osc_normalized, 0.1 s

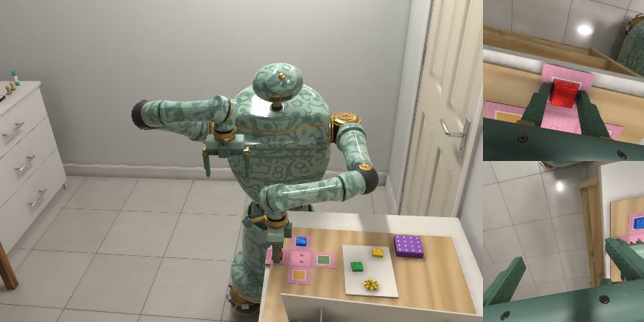R 453 -143 236, 0 0 -100, 0 100 0, 110. L 581 9 23, 0 1 -100, -100 6 0, 38. Base. Camera 1632 53 1005, -85 -11 -52, -9 99 -5

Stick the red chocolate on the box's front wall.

[0.000, 0.000, 0.000, 0.000, 0.000, 0.000, -1.00, -0.002, 0.000, 0.021, 0.000, 0.000, 0.000, 0.31, 0.000, 0.000, 0.000]
